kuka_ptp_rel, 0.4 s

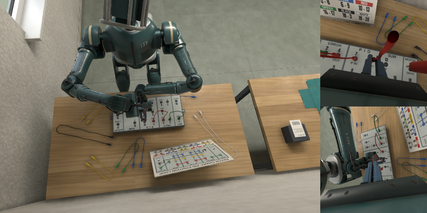R joints 99 17 -71 75 115 -97 -24, 457 14 350, -21 40 -89, 98 5 -21, 3. L joints 88 19 -103 115 47 -84 101, 456 20 116, 57 0 -82, -1 -100 -1, 12. Torso joints 370. Base. Camera 782 43 1243, -33 8 -94, 11 99 4

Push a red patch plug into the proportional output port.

R: PTP_REL {A1 -2.75, A2 1.24, A3 -1.13, A4 3.35, A5 -1.59, A6 2.70, A7 0.23}
R: GRIP(6.1)
L: PTP_REL {A1 -2.26, A2 -0.31, A3 -4.29, A4 1.40, A5 -7.61, A6 0.55, A7 4.93}
L: GRIP(0.3)
